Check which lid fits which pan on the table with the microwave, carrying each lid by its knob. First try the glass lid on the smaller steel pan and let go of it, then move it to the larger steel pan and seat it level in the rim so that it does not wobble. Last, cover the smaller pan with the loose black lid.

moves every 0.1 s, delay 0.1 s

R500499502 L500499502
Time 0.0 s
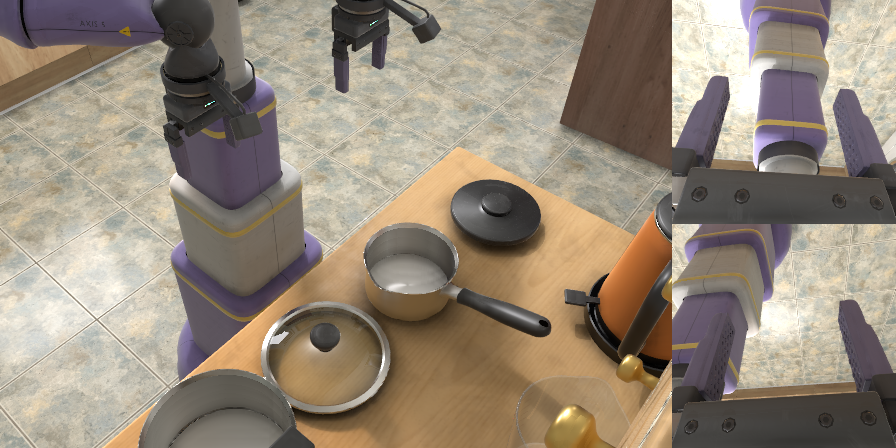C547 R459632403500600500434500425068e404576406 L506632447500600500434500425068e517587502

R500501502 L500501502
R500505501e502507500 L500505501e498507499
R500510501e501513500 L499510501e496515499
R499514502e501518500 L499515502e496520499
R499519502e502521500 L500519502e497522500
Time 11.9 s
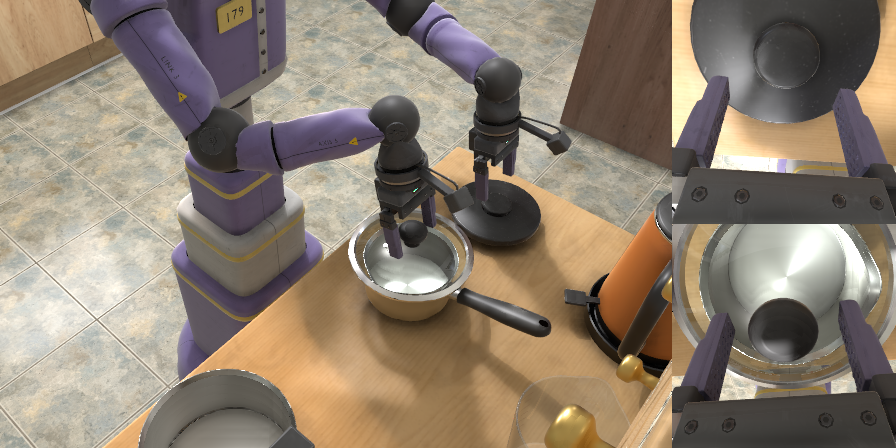C547 R525670404519597483434500425068e460632414 L562680443513599489434500425068e527632497

R497490502
R496484503e501494495
R494480505e501493494
R493481506
R494486505
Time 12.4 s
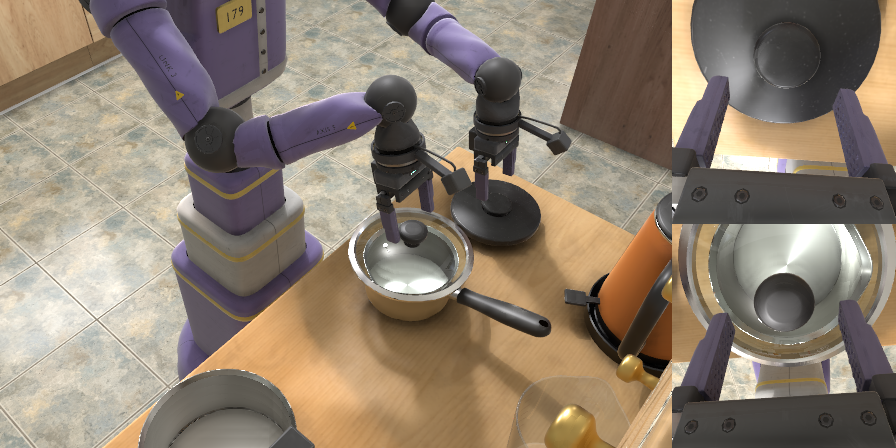C547 R523663406519597483434500425068e459630412 L562680443513599489434500425068e527632497

R496492503
hold
hold
hold
R501505498
R503511496
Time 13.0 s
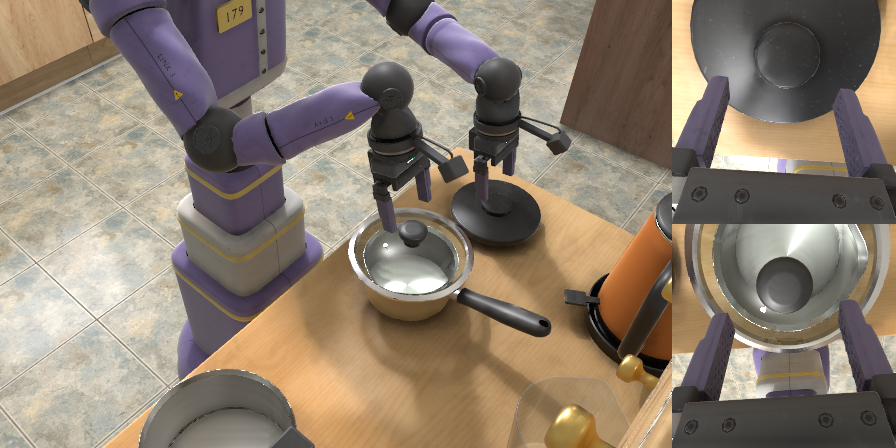C547 R523660407519597483434500425068e459630411 L562680443513599489434500425068e527632497

R504515495
R503517496
R501514498
R499509499
R498504500
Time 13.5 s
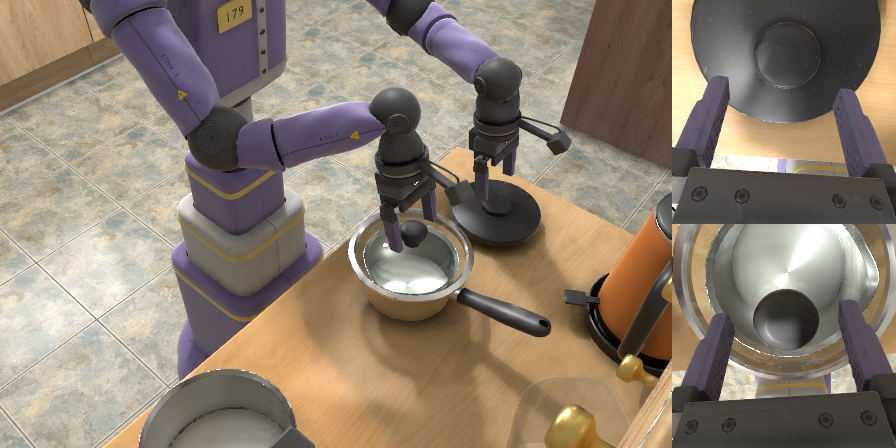C547 R525668405519597483434499425068e460631413 L562680443513599489434500425068e527632497

hold
hold
R499499500500500500460
R499499500500500500460
R498499501500500500460
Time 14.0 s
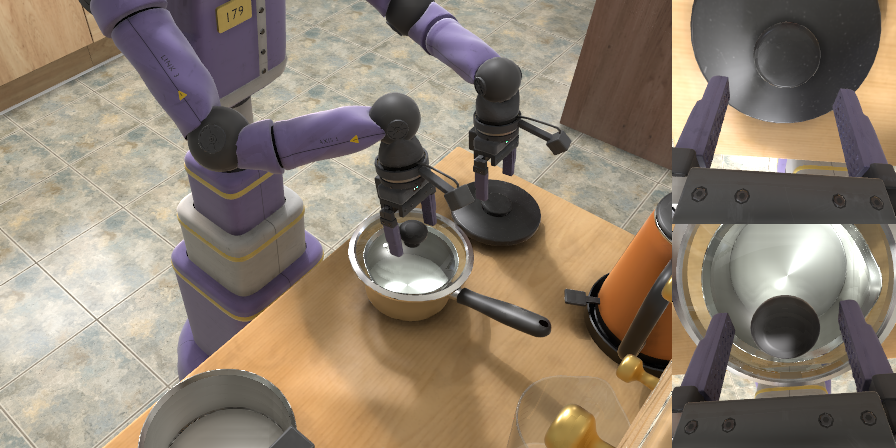C547 R525670404519597483434499425068e460631413 L562680443513599489434500425068e527632497

R498499501500500499460
R498499500500500499460
R498499500500500500490
R498500500500500500490
R498499500500500500490
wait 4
R498492499500501500500
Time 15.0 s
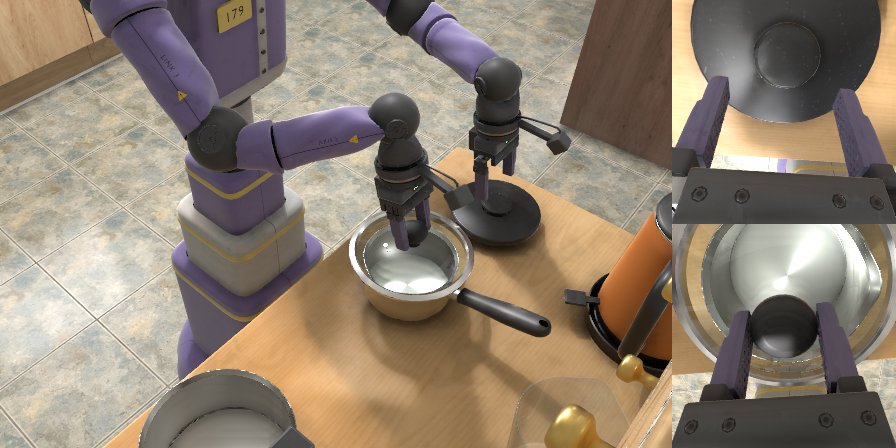C547 R525670404519597483434499425040e460631413 L562680443513599489434500425068e527632497

R495483497
R488476489500502499500
R480472479
R474476471500502500500
R469483466500503500500
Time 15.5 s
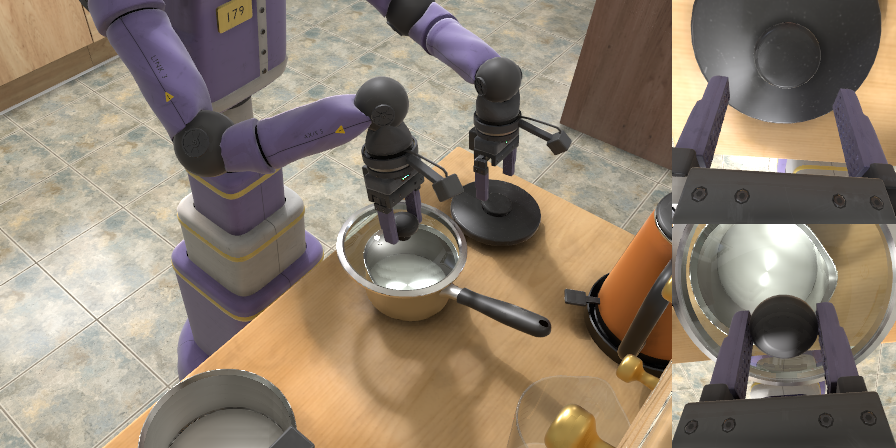C547 R519659397519597482432500427040e457629408 L562680443513599489434500425068e527632497

R467488463500503500500
R466492462500503500500
R466495462499503500500
R466497463499503500500
R466498463500503500500
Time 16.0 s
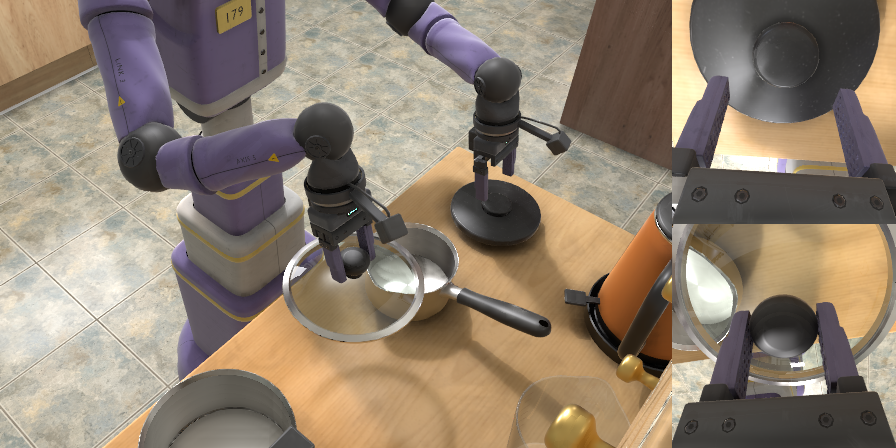C547 R502655376518597481428500430040e442627399 L562680443513599489434500425068e527632497

R466498463500503501500
R467498463499503501500
R467498464499503500500
R466498464500503500500
R467498464500503500500
